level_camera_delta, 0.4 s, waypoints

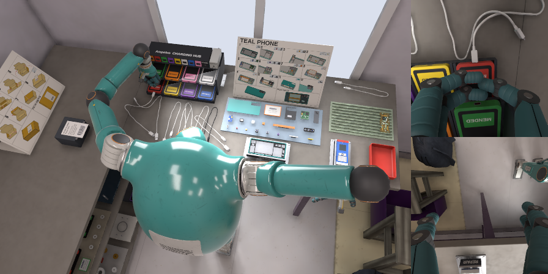R 395 1289 372, -1 100 0, -98 -1 22, 126, tips 0 -75 146, 12 74 147, -12 74 147. L -390 1270 993, -4 100 0, -94 -4 33, 0, tips 0 6 132, 12 -3 130, -12 4 123. Base. Camera 1348, -8 88 47, 100 9 0

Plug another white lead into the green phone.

R500500500i500500500m500500500 L475495485499554498515t500511499i500487501m500481508 B500500500
